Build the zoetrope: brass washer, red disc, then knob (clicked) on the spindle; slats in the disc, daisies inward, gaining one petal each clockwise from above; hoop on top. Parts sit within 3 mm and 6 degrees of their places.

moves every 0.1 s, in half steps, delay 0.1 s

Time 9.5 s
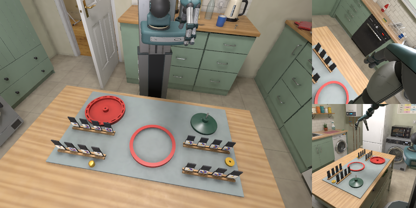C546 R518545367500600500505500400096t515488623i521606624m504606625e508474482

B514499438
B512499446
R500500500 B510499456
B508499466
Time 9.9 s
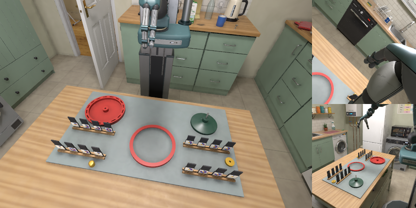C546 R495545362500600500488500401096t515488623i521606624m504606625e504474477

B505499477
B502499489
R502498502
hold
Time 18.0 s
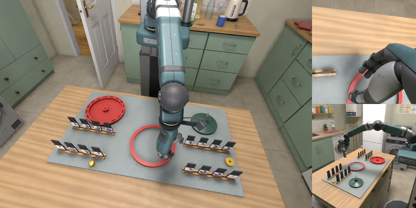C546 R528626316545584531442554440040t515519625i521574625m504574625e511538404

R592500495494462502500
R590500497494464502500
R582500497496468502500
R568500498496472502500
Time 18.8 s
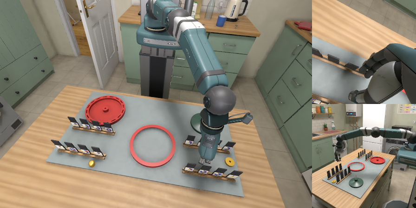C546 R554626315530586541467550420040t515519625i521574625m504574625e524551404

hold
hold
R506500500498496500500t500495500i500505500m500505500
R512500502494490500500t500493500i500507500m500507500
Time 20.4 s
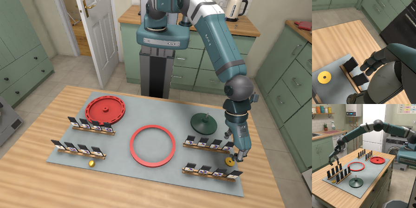C546 R576625319504598520522518404054t515513625i521581625m504581625e534534410

R542500511480470505500
R542504511480470505500
R542506511480472507500
R538510509480474505500
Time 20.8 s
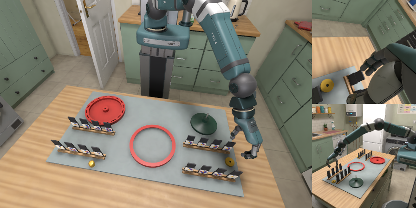C546 R585626320497600505542506410054t515513625i521581625m504581625e538531413

R532514509484478505500
R524518507488484504500
R514524504492492502500
R506526502
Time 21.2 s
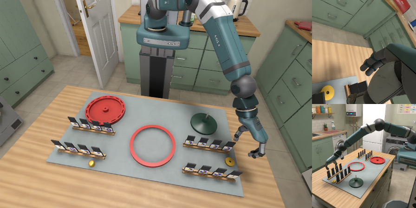C546 R591629321494600494555498416054t515513625i521581625m504581625e541531414

R502516502500500500500
hold
hold
R500500500
R500504500
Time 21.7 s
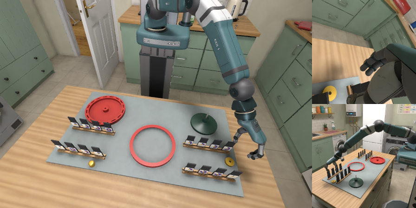C546 R591632321494600493555498417054t515513625i521581625m504581625e541533414

R500520500
R500542500
R500572500
R500596498
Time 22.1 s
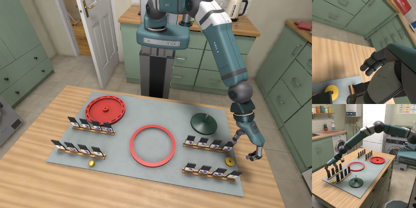C546 R591636321494600493555498417054t515513625i521581625m504581625e542537413

R500606500
R500602500
R500580502
R498554500
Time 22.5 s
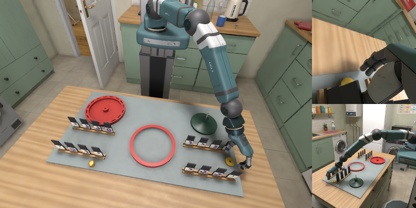C546 R591657321493600494555498417054t515513625i521581625m504581625e543554410

R500526500
hold
hold
Rt500507500i500495500m500495500
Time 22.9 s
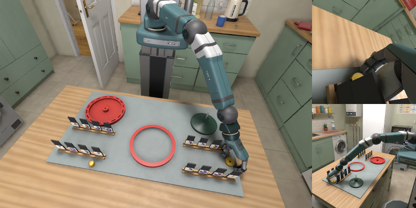C546 R591664321494600493555498417054t515512625i521581625m504581625e543561410

hold
Ri500495500m500495500
Ri500495500m500495500
Ri500495500m500495500
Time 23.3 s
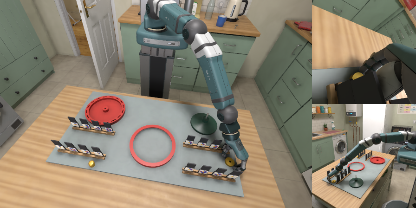C546 R591664321494600494555498417048t515514625i521576625m504576625e543560410

Rm500495500
Rt501501499i500496500m500495500
Ri500501500m500495500
Ri500501500m500495500
Rt501505500i500499500m500500499
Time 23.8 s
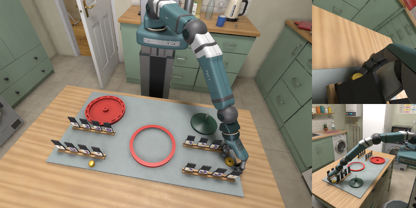C546 R591664321494600494555498417043t515513624i521571625m504570625e543561410

Rt501510500i500496500m500500499
Rt501514499i500493499m500499499
Ri500493499m500497500
Rt501512499i500494499m500496500
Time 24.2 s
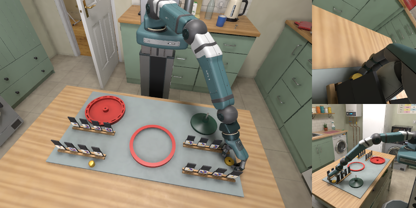C546 R591664321494600494555498417038t515516624i521569625m504569625e543560410

Rt501511499
Rt501512498i500494499m500497499
Rt501513498m500497499
R500502498m500496499
R500486498
R500464498
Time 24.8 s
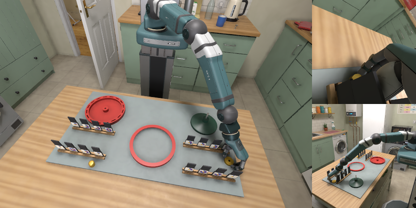C546 R591663321494600494555498417033t515519624i522567625m504566625e543560410

R502432500
R504410500t501510499
R510402496500498500500t501511498i499493498
R516408489
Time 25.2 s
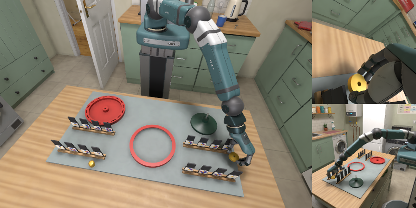C546 R592649321494600493555497417033t515519624i522567625m504566625e543549411

R520434487500498500500
R522460489500498500500
R516478503
R507482522500496500500
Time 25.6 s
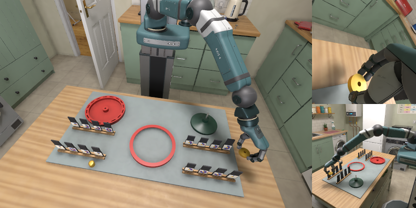C546 R596637319494600493557497418033t515519624i521567625m504566625e543542412

R490484554
R474486579
R465488591502498500500
R463492589
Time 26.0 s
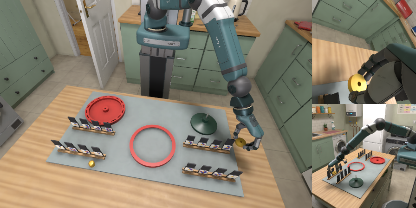C546 R593634331494600492558497419033t515519624i521567625m504566625e543530416

R468494573
R476496553
R479498541502498502500
R479498541
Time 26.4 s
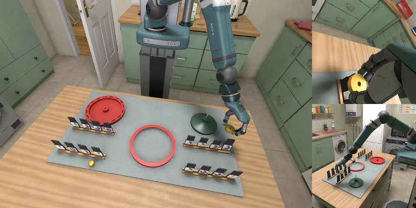C546 R587633345494600493559497419033t515519624i521567625m504566625e541517422

R474498559500498500500
R464498579
R457500591
R455504593502498500500
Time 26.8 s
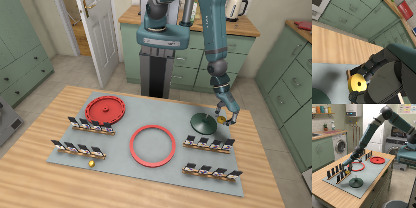C546 R581632359494600492560497420033t515519624i521567625m504566625e539509426

R461512581
R472520561
R485528534
R494530512
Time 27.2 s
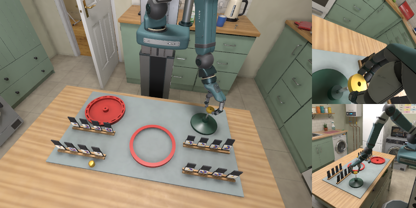C546 R574636374495600492560497420033t515519624i521567625m504566625e537503430

R500520502
hold
hold
hold
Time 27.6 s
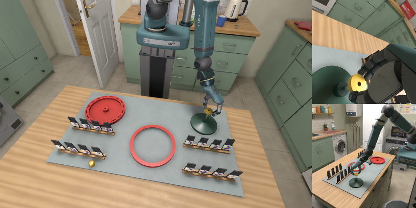C546 R574639375494600493560498420033t515519624i521567625m504566625e539506429

R502502498498496502500
R502504496496492504500
R502506498
R500506500498498500500
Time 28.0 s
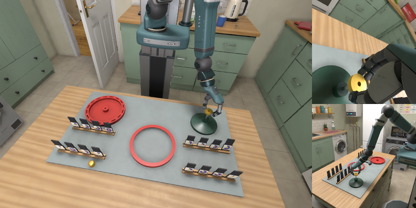C546 R574640374493599491563498423033t515519624i521567625m504566625e539507428

R500506500
R500506500
R500506500
R500504500
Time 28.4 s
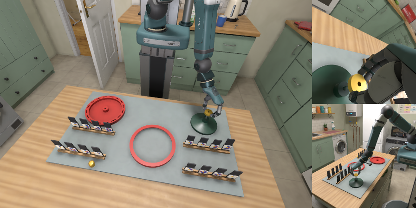C546 R574641374493599490563497423033t515519624i521567625m504566625e540508427

R500502500
hold
Rt500511498m501495498
hold
R498502500
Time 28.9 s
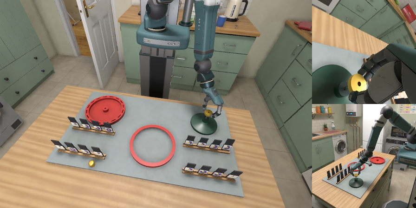C546 R574642374493599490563497423033t515519624i521567625m504566625e540508427

R498512500
R500524500
R500532502
R500536502
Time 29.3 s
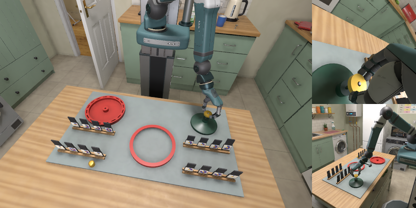C546 R574644374493599490563497423033t515519624i521567625m505566625e540510426

R498530500
R498522500t500509499i500495499m500496499
Rt500503500i500498500m500499500
R500502502t500499500i500501500m500501500
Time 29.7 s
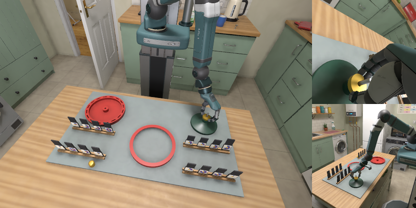C546 R574651374493599490563497423033t514519624i521567625m505566625e542515423

Rt500497500i500503500m500503500
Rt500495500i500505500m500505500
Rt501492500i500512500m500513500
Rt501497500i500509500m500511500
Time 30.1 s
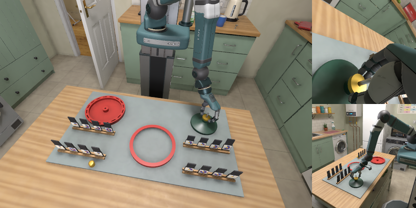C546 R574651374493599490563497423039t514516624i521570625m504569625e542516423

Rt501501500m500507500
hold
hold
hold
hold
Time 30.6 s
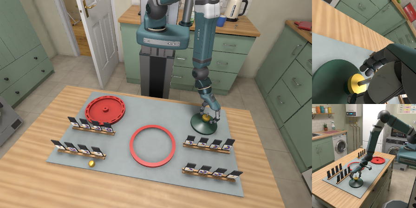C546 R574651374493599490563497423050t515514624i521579625m504580625e542516423

R500482500
R500462500
R498444500
R494440500
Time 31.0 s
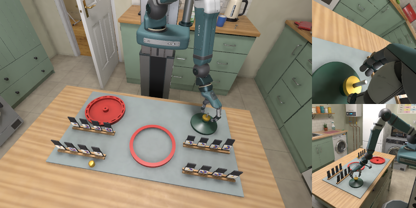C546 R574644374493599490563497423050t515514624i521579625m504580625e540510426

R472452503500506500500
R446472508502512500500t500501500i500499500m500499500
R416486511502518500500
R396496511502522500500
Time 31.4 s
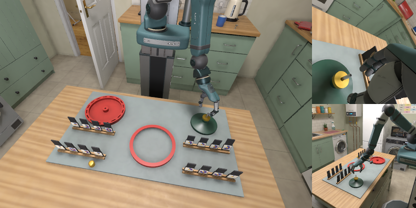C546 R566637375493599491559497419050t515515624i521579625m504579625e536504429

R384502514502526498500
R382506514502528498500
R382508512502528500500
R380510512502530500500
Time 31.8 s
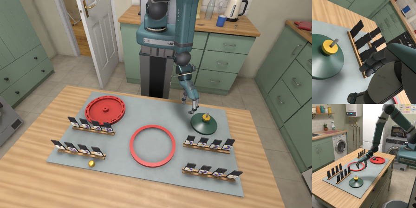C546 R540638379493600494540497408049t515515624i521578625m504579625e523500427

R378512514502532500500
R378512514502532500500
R378510514500534500500
R376510514500534498500
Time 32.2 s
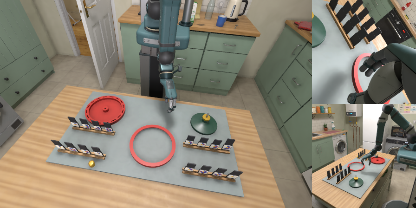C546 R519640382493600497521498402049t515515624i521578625m504579625e513500424

R376512514502536500500
R376512514502536500500
R376510514500536500500
R376510516500536500500
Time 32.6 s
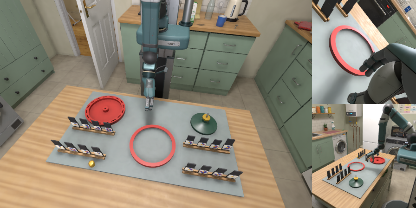C546 R495642385494600499495499400049t515515624i521578625m504579625e498502423

R376512516500536498500
R376512514500536498500
R376512514500534500500
R377512518500534500500
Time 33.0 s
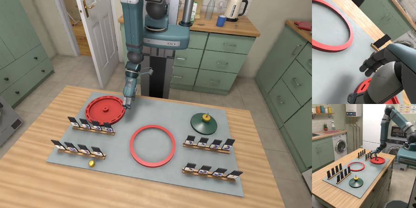C546 R471644388496600500469499405049t515515624i521578625m504579625e483504424

R377514518500534498500
R378518516500532498500
R390524515500526500500
R408528515500522500500
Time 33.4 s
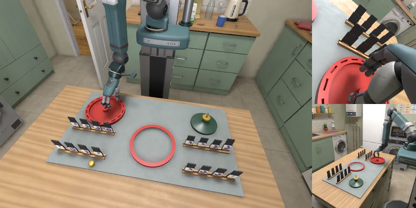C546 R447648392498600501448500415049t515515624i521578625m504579625e468507428

R440532510500514500500
R470530505
R488520502
hold
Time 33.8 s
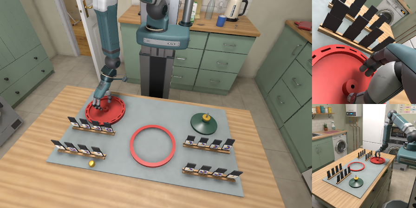C546 R437654393498600501441500419049t515515624i521578625m504579625e460514429

R498500502500500500500
R500500502
hold
R500510502
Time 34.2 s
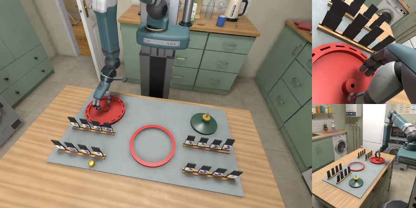C546 R436654393498600501441500419049t515515624i521578625m504579625e459515429

R500520502
R500528500
R500528500
R500526500
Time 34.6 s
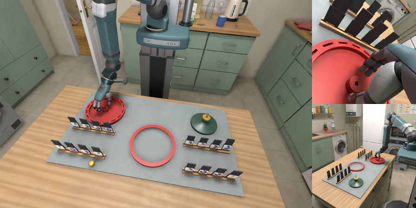C546 R436659394498600501441500419049t515515624i521578625m504579625e458518427

R500522500
R500512500
R500504500
hold
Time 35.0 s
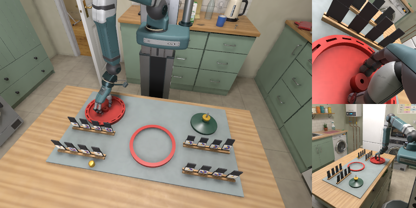C546 R436663394498600501441500419049t515515624i521578625m504579625e457522425

Rt500505500i500495500m500495500
hold
Ri500495500m500495500
Rt500504500i500495500m500495500
Rt500504500i500495500m500495500
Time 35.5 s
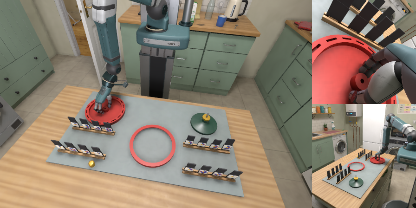C546 R436663394498600501441500419038t515520624i521573625m505573625e457522425

Ri500495500m500495500
Rt500504500i500495500m500495500
Rt500504500i500495500m500495500
Rt500504500i500499500m500495500
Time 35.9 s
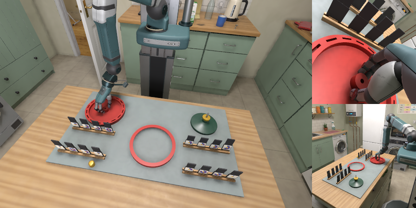C546 R436663394498600501441500419028t516524624i521568626m505567626e457522425

Rt500501500m500499500
Rt500507498i499494498m500498498
Rt501515496i499488497m500495498
Rt501520494i499484495m500492497
hold
hold
Rt501519495
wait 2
R502484500
R506470500
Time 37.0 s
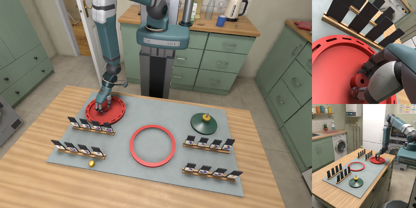C546 R436663394498600501441500419024t516526624i521566625m504566625e457522425

R526460495500494500500
R552460494500488500500t502518495i499488497
R578462490500482500500t502520494i499487496
R596466487500478500500
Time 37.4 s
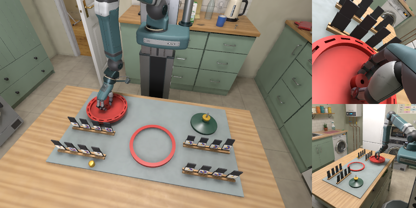C546 R442656393498600501444500417025t515526624i521566625m504566625e461515426

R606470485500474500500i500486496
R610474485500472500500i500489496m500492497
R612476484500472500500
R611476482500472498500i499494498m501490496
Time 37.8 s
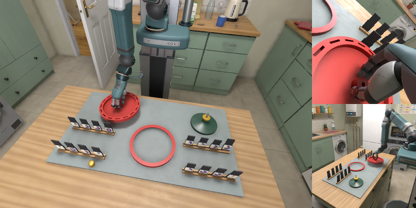C546 R465649390497600501463500407020t516528624i521560624m504567626e478508423

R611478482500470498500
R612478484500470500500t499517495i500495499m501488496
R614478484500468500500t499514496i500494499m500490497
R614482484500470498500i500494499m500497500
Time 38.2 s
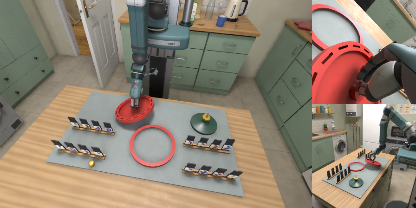C546 R485645387497600500481500402000t517542620i521555622m505559623e489504422

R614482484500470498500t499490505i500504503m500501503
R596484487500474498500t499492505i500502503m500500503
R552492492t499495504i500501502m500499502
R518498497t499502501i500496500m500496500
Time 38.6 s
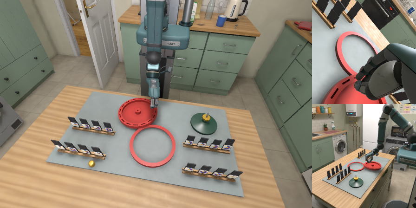C546 R507641384497600500503500400005t515537624i521557626m504557625e504501424

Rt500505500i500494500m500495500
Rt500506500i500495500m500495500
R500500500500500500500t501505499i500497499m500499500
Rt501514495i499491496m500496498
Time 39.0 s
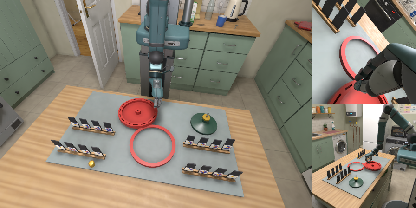C546 R508641384498600500503500400000t515540625i521553626m504552625e505501424

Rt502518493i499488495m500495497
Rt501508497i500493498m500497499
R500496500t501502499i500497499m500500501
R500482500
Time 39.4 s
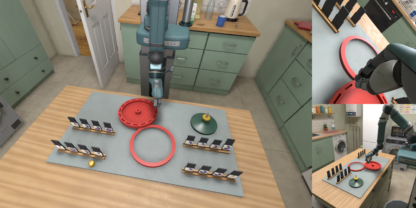C546 R508641384498600500503500400000t515544624i522552626m504550624e504500424

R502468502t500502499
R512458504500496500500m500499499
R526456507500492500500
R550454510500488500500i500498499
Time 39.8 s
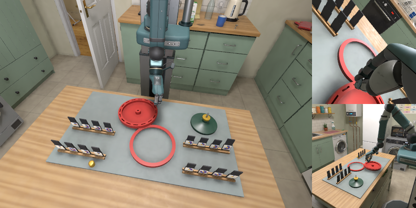C546 R509635384498600499504500400000t515542624i521552625m504551625e505496429

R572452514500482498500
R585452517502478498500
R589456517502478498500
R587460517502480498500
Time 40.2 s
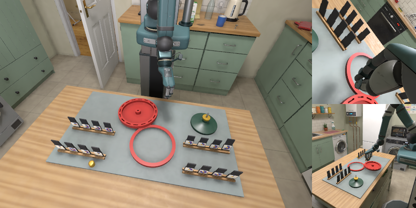C546 R522625386498600499516500401000t515542624i522552625m504550625e511488439

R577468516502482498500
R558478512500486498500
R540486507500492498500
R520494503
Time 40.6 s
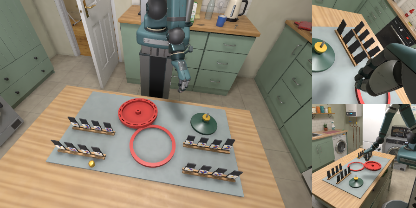C546 R538618390500600500530500405000t515542624i522552625m504550625e516483448

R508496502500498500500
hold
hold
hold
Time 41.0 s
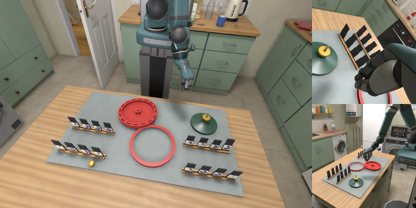C546 R539617390500600500531500405000t515542624i522552625m504550625e516483448

R486508500500504500500
R470516499500510498500t500499500i500501500m500504501
R448526500500516498500t500486501i501513501m500515501
R428536500498520498500t500475501i501520501m500527502
